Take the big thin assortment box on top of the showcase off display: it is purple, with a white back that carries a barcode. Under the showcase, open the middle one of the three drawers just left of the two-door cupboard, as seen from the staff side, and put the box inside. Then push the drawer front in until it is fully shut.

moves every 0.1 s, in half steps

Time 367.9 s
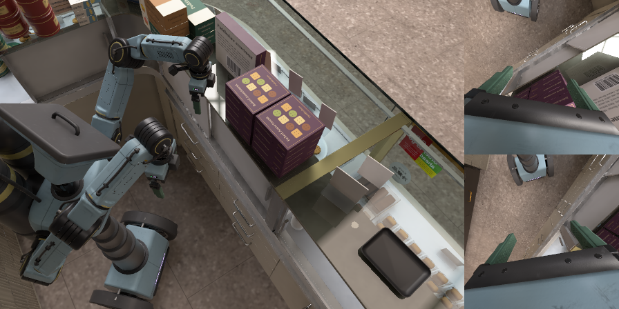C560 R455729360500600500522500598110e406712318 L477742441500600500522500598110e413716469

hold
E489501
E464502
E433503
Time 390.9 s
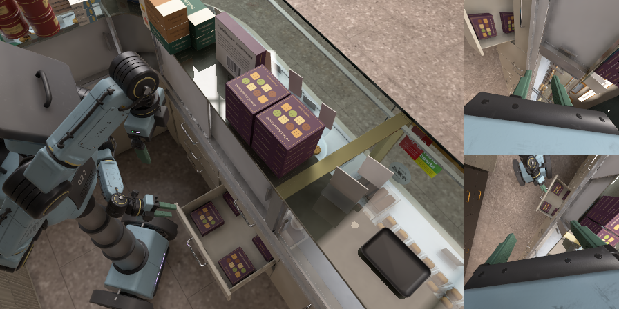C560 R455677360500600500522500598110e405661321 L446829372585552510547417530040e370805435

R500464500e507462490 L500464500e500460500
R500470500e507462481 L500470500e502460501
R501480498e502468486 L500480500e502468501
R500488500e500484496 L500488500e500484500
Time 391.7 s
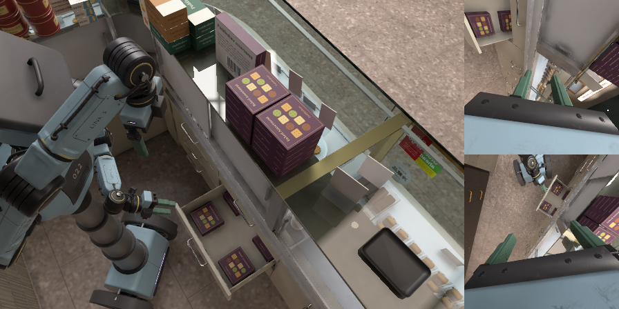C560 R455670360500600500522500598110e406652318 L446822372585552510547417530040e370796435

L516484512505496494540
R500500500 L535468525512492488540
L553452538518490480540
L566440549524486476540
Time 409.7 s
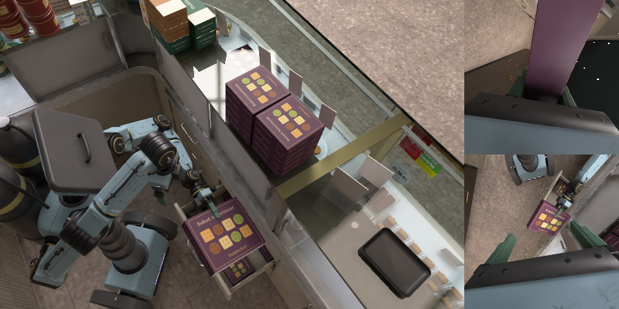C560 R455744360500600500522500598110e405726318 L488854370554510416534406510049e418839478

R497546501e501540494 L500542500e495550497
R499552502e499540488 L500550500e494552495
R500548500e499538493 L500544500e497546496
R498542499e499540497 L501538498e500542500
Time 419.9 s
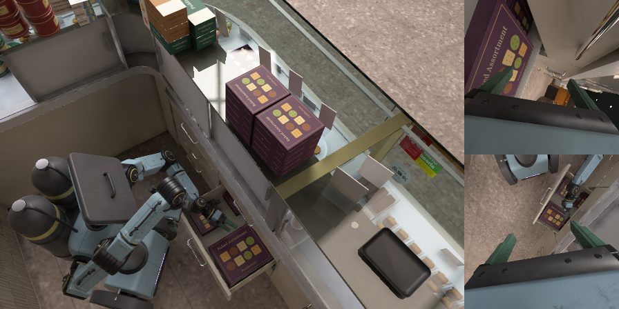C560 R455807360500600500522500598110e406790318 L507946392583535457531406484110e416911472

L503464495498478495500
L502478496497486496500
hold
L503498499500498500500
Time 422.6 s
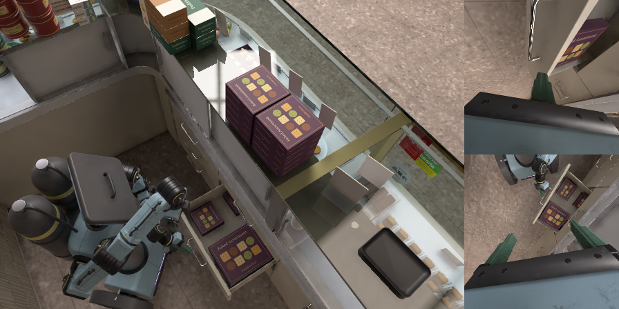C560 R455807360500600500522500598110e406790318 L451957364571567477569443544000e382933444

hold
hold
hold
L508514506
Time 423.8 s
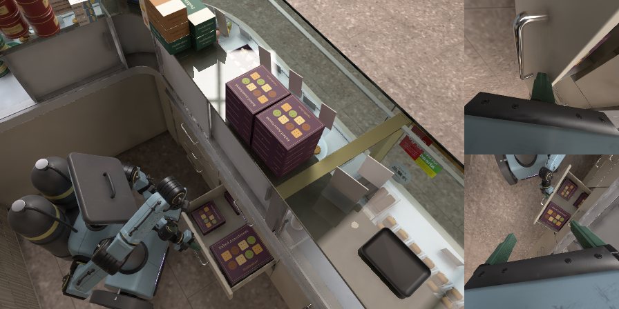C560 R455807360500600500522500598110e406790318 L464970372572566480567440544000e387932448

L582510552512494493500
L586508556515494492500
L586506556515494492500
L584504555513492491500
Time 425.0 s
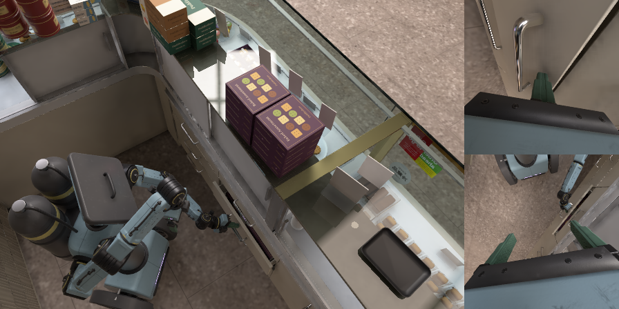C560 R455807360500600500522500598110e406790318 L516972406585553508548418531000e414926449

L544500528507496494500
L529500518
L524498516
L521498512
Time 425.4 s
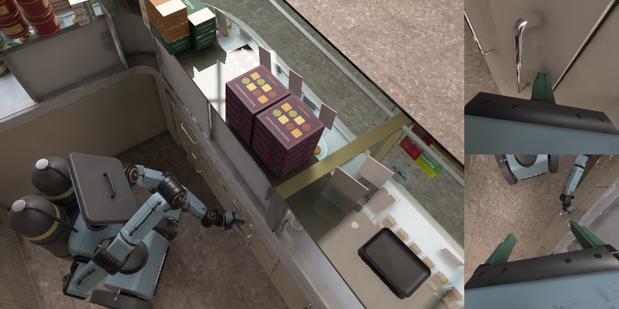C560 R455807360500600500522500598110e406790318 L523972410586551510546416530000e418924447

L519498511
L512498508
hold
hold
L491494500
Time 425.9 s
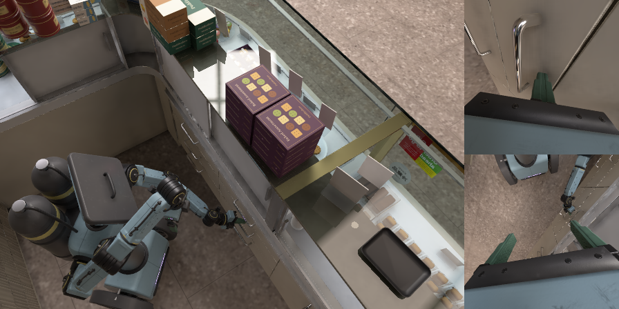C560 R455807360500600500522500598110e406790318 L524972411586551510546417530000e419924447

L478486499
L464480496
L460476496
L464482496
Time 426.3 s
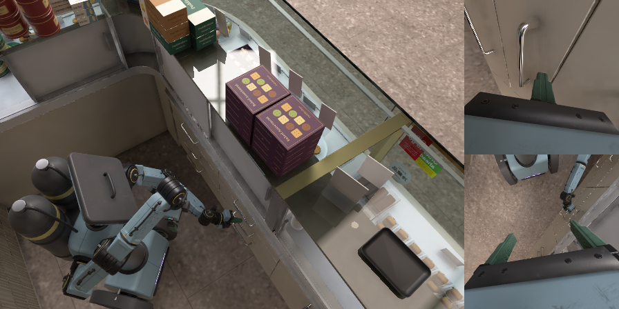C560 R455807360500600500522500598110e406790318 L518968410586551510546416529000e415924452

L475486497
hold
L496498498
hold
hold
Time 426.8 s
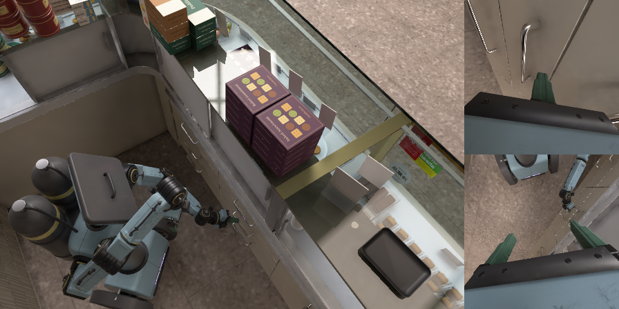C560 R455807360500600500522500598110e406790318 L514966410586551510546416530000e413924453

hold
hold
L482498491500500500540
L460494481500500500540
L444490474500498500540
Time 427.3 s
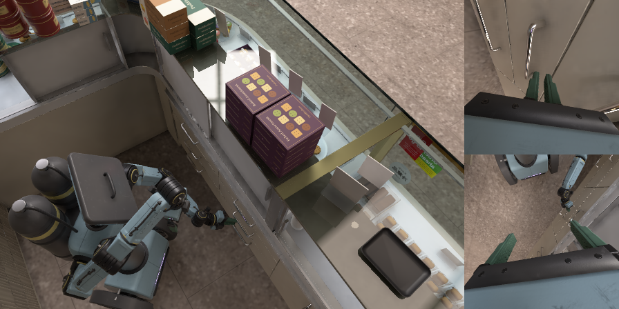C560 R455807360500600500522500598110e406790318 L509965407586551510546416530019e410925453

L437490470500498500540
L446490474500500500540
L462492482500500500540e485502504
L480496491500500500540
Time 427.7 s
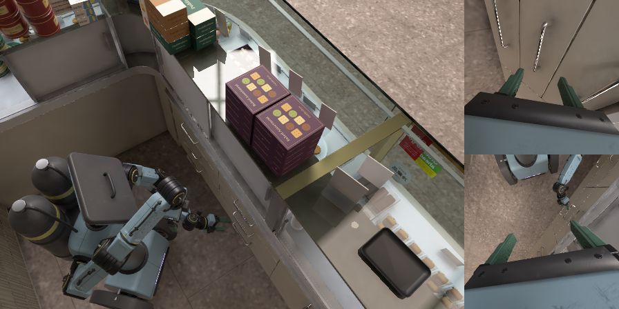C560 R455807360500600500522500598110e406790318 L498963402586551510546416530077e404927453

L495500497500500500540
hold
hold
L500500500
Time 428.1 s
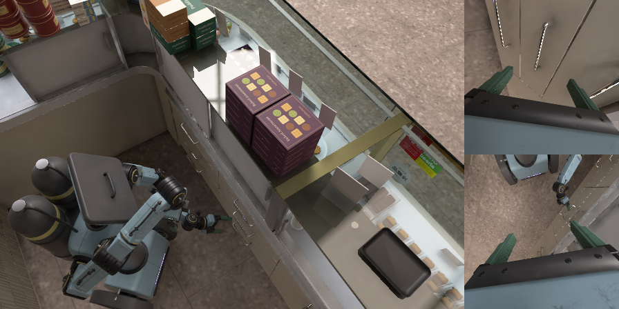C560 R455807360500600500522500598110e406790318 L498963402585551510546416530110e404927453

hold
hold
hold
hold
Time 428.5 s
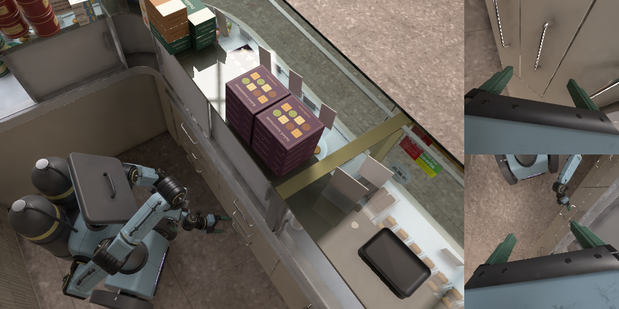C560 R455807360500600500522500598110e406790318 L498963402585551510546416530110e404927453

hold
hold
hold
hold
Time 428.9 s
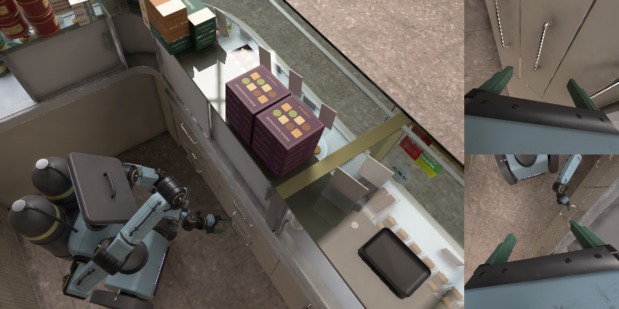C560 R455807360500600500522500598110e406790318 L498963402585551510546416530110e404927453

done
